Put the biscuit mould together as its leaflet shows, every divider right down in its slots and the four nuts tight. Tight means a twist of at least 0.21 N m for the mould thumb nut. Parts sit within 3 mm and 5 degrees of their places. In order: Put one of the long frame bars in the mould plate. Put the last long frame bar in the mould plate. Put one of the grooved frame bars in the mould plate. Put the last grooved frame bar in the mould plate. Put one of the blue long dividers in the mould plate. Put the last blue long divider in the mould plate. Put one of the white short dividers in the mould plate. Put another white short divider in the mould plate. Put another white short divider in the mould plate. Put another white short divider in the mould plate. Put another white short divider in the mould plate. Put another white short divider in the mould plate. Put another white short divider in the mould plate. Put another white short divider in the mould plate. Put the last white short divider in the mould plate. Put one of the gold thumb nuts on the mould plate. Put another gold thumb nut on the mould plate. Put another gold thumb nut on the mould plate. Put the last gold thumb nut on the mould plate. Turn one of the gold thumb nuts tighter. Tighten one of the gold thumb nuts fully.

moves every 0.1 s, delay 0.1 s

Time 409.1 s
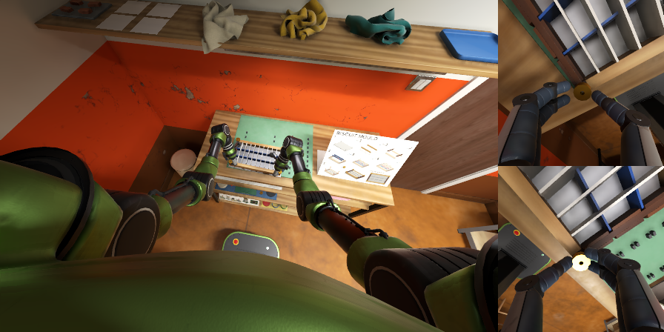C563 R547726355509599506575489565017t500480645i512513646m488516647e557642280 L473724372492600507569510428031t500525645i512476647m488477647e455642298

R499498498501582502500 L502498499501418498500
R499498498502582502500 L501498499501418499500
R499498498502582502500 L500499500501418499500
R499498498502583502500 L500500500501419499500
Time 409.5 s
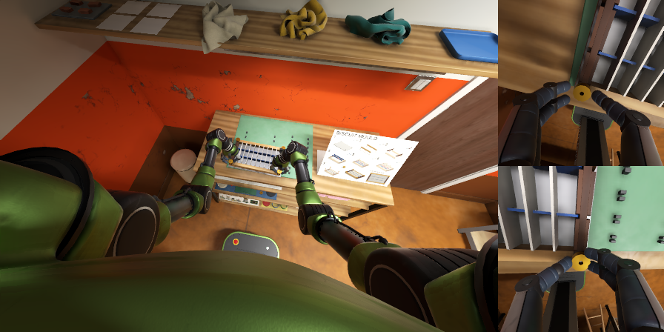C563 R548726356511599498598489486018t500480645i512513646m488516647e558647270 L473724372490599499599510506031t500525645i512476647m488477647e453648287

R499498499502580502500 L500502501502421499500
R498498499503577501500 L500504501502424500500
R498498501503564501500 L500504501503436500500
R497498501503543501500t500514495i500493497 L501502502503458500500
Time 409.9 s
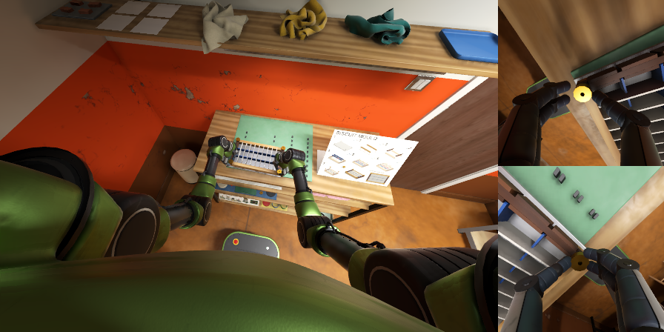C563 R548726355506599490554489417018t500479645i512512646m488514647e557650261 L472725372494599491561511578031t500525645i512476647m488477647e453651279

R497498501503523501500
hold
hold
hold
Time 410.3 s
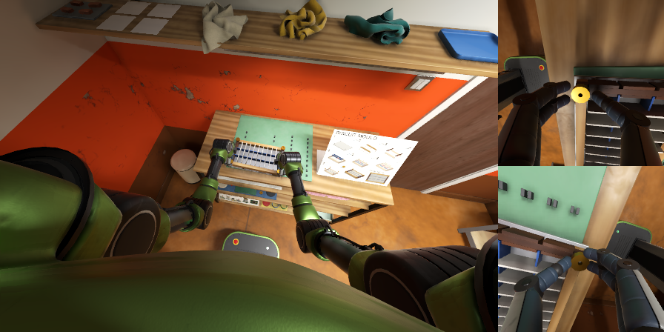C563 R548726356502600491521490403018t500479645i512512646m488514647e556651259 L473725374498600492530509595031t500525645i512476647m488477647e454651278

hold
hold
R499499499500500500500
hold
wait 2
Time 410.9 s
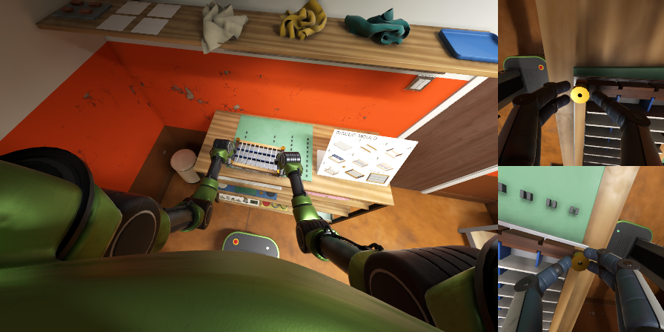C563 R548726356502600491519490402018t500479645i512512646m488515647e556651259 L473726374497600492529509595031t500525645i512476647m488477647e454651278

R499499499500500500500
hold
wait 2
R498498500501496500500t500510497i500495499m500488495 L499499498500502500500t500496500i500504500m500505500
R497496501502490501500t500504499i500498499m500496498 L499499498500508500500t500495500i500505500
